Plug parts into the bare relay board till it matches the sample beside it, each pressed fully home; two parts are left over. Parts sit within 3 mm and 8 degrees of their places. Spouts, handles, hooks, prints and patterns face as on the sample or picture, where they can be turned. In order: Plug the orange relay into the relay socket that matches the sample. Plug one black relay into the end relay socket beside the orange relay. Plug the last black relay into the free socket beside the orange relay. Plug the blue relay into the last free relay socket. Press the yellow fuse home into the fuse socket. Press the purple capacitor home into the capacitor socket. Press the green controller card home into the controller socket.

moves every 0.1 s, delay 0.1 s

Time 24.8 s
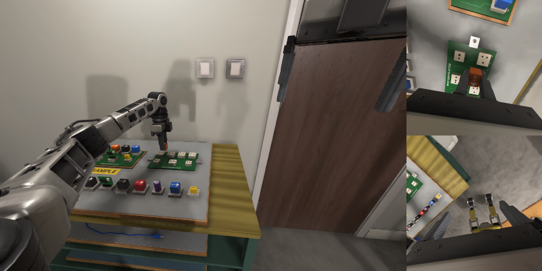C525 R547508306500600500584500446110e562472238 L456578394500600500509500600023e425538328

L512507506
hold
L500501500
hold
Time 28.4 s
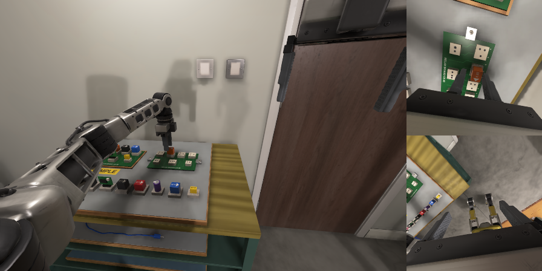C525 R547508306500600500584500446110e562472238 L457577394500600500509500600037e430538330

L462492470
L459498467
L459500467
L459501467
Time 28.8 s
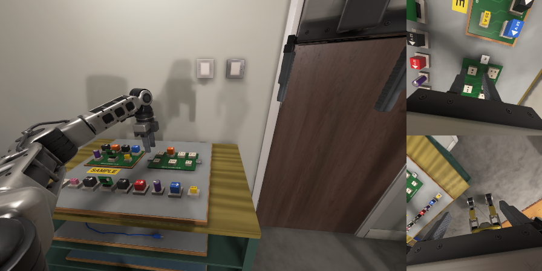C525 R547508306500600500584500446110e562472238 L441573381500600501509499600037e411537320

L459500467
L459500468
L459500468
L459501467
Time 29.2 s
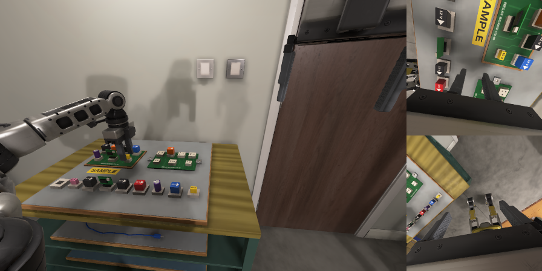C525 R547508306500600500584500446110e562472238 L423573366500600501509499600037e395533304

L459501468e479490458
L460504469e483493459
L463507471
L473511478
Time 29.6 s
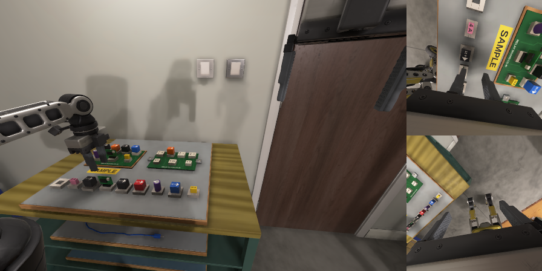C525 R547508306500600500584500446110e562472238 L405574352500600501509499600037e386528285

L484513487
L493509495
L498503499
hold
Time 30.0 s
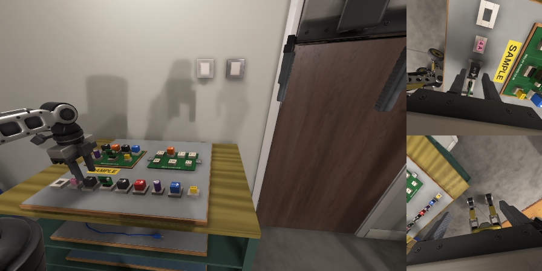C525 R547508306500600500584500446110e562472238 L399578347500600500509500600037e383526276

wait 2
L500510500
L500519499
L500519499
L500515500
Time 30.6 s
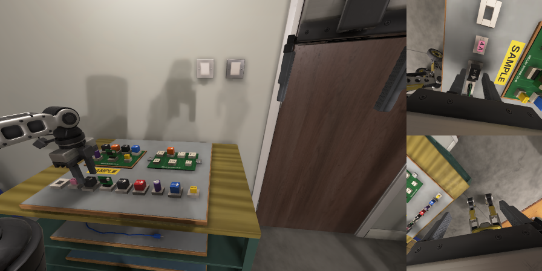C525 R547508306500600500584500446110e562472238 L399582347500600500509500600037e383526276

L500511500
L500507500
hold
L500501500
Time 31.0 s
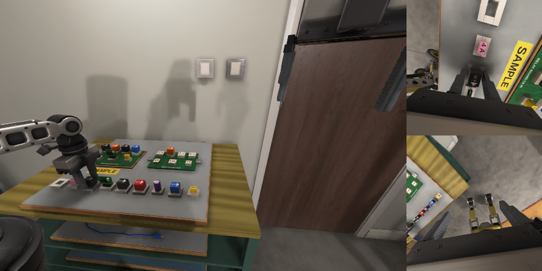C525 R547508306500600500584500446110e562472238 L399588347500600500509500600037e383526277

L500500500500499500463
L500500500
hold
hold
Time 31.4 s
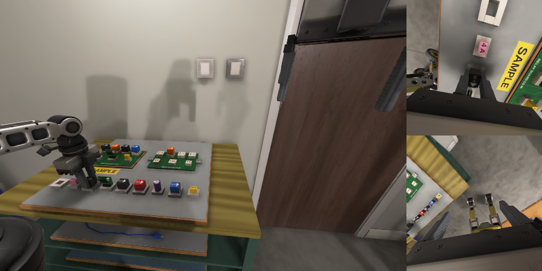C525 R547508306500600500584500446110e562472238 L399588347500600500508500600023e383526277

L500498500
L500490500
L501481501
L505470505
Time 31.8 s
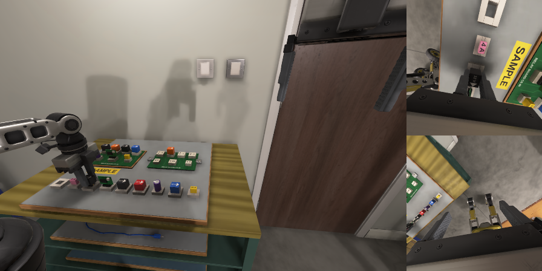C525 R547508306500600500584500446110e562472238 L399585347500600500508500600023e383526276

L512463512
L522470522
L530482530
L534492535
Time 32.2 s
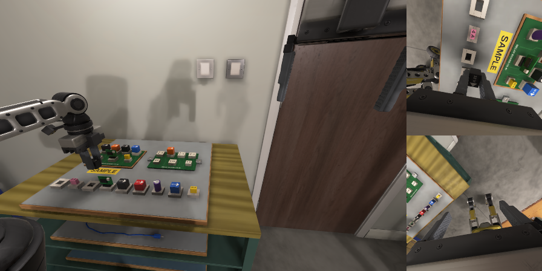C525 R547508306500600500584500446110e562472238 L406571354500600500508500600023e385526283

L535497537
L535500537
L535501536
L535500536
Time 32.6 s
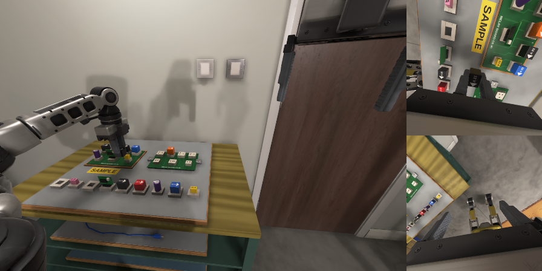C525 R547508306500600500584500446110e562472238 L421570370500600500508500600023e394532303

L535500537e536508538
L536501537e539503533
L535502536
L533510534
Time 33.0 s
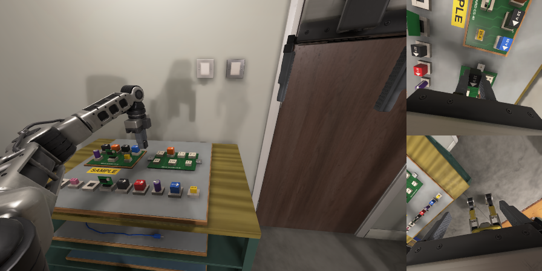C525 R547508306500600500584500446110e562472238 L437570386500600500508500600023e411536320

L529517531
L518520521
L508519510
L501512503
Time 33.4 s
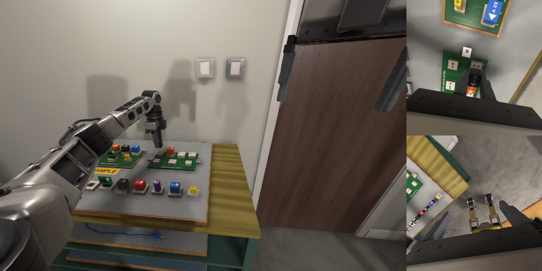C525 R547508306500600500584500446110e562472238 L447577397500600500508500600023e427537329

L500504501
hold
hold
L500505500
L499509500
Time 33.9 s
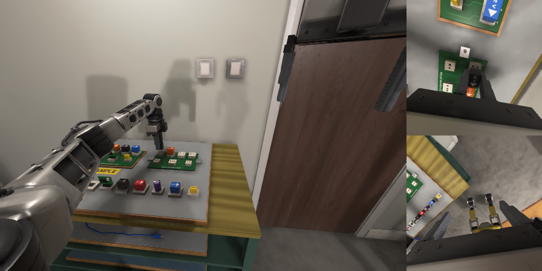C525 R547508306500600500584500446110e562472238 L447579398500600500508500600023e428538329

L499510500
L500509500
L500512500
L500516500
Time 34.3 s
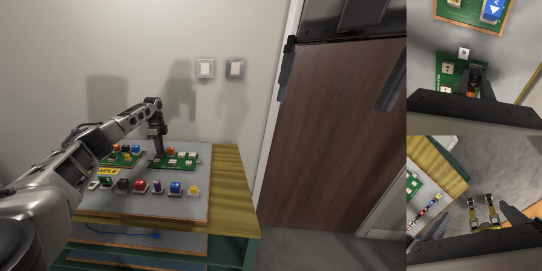C525 R547508306500600500584500446110e562472238 L447583398500600500508500600023e427540329

L500521500
L500525500
L499523499
hold
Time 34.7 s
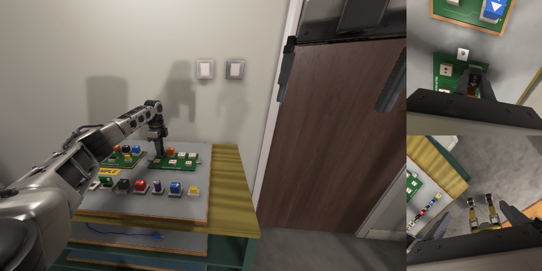C524 R547508306500600500584500446110e562472239 L447586399500600502508498600023e427541330

hold
hold
L500513499
L500504499
L500502499
